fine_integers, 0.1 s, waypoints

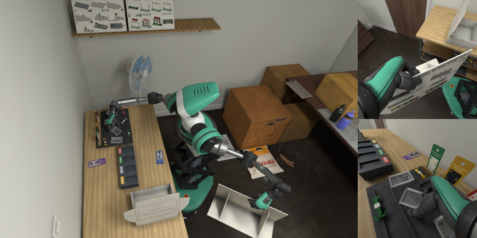R 516 -406 37, -21 46 -86, 92 40 0, 48, tips 15 4 125, 16 90 125, 6 43 75, -10 40 66, -21 39 60. L -16 625 228, 4 -56 -83, -83 -47 28, 0, tips 15 -40 124, 20 -52 126, 4 -52 125, -12 -50 121, -28 -48 109. Base. Camera 752 961 1553, -37 -60 -71, -88 46 7
51586,-40599,3714,-14583,-22316,-3948,4758,1519,400,12459,1552,9005,12550,640,4310,7454,-1015,3992,6580,-2110,3866,5964,-1601,62454,22769,23034,-12226,4162,0,1455,-3991,12409,2006,-5245,12557,421,-5209,12491,-1230,-4986,12124,-2766,-4793,10857,0,0,0

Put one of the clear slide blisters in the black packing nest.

51585,-40612,3435,-14597,-22327,-3940,4758,1536,383,12457,1556,9025,12549,641,4400,7443,-993,4006,6663,-2066,3945,5914,-1561,62417,22823,23020,-12224,4135,0,1733,-6837,11017,1945,-3254,11572,449,-4818,12287,-1189,-4660,12000,-2751,-4756,10841,9,38,7
